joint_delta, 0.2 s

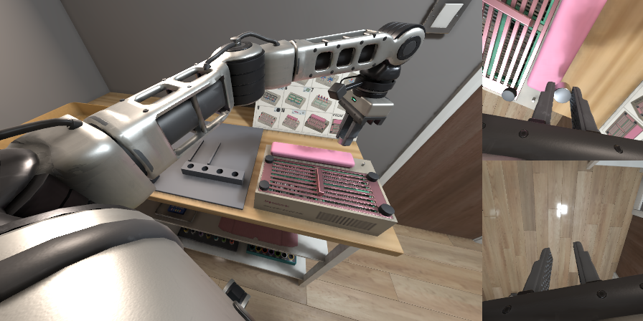R joints 134 71 -110 79 -80 115 -122, 398 -479 1092, 0 0 -100, 77 64 0, 31. L joints 96 7 -87 52 93 -96 -7, 563 49 960, 0 0 -100, 79 62 0, 23. Torso joints 346. Base. Head 37 44. Camera 105 50 1223, 57 44 -69, 61 -79 0

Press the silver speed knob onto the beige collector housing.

L500501500501500500500489 B500500500
